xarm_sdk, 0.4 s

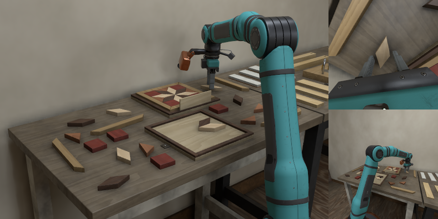R 774 -264 27, 0 0 -100, -87 49 0, 52. Base. Camera -562 841 615, 78 -50 -38, -54 -84 0
arm.set_servo_cartesian([774.2, -264.1, 27.3, 180.0, 0.2, -119.3])
arm.set_gripper_position(404)
base.move(0.0, 0.0, 0.0)

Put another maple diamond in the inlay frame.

arm.set_servo_cartesian([774.3, -263.9, 22.4, 180.0, 0.2, -119.4])
base.move(0.1, -0.2, 0.0)
